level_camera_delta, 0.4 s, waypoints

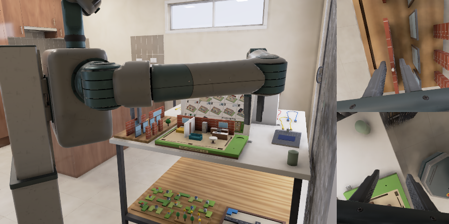R 350 300 1008, 0 100 -1, -84 0 -55, 66. L -199 415 1427, 0 100 0, 89 0 -45, 32. Base. Camera 478, 0 25 97, 100 2 0

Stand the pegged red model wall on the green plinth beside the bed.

R500500500501501500500 L500498500501500500468 B500500500
